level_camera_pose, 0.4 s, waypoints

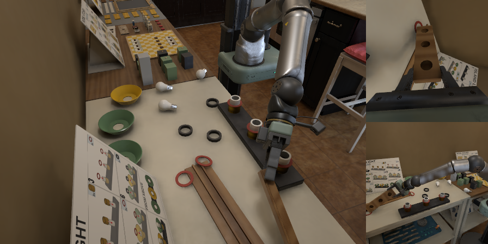R 186 477 348, -32 54 -78, -16 -84 -52, 60. Base. Camera 1424, -2 65 76, 100 3 0
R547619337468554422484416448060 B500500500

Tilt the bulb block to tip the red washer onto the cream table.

R542619351468555423484417447047
